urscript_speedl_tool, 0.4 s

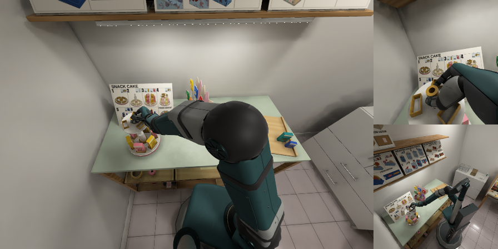R -283 516 423, -82 57 4, 5 0 100, 15, tips 15 25 124, 15 66 125, 7 45 63. Base. Head 19 54. Camera 774, 0 80 59, 100 0 0

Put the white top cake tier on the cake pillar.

speedl(in_tool([-0.040, -0.008, 0.037, 0.01, -0.01, -0.01]), a=5)
rq_move(255)
set_thumb([0.000, 0.000, 0.000])
set_index([0.000, 0.000, 0.000])
set_middle([0.000, 0.000, 0.000])
set_base([0.000, 0.000, 0.000])
set_head([0.00, 0.00])
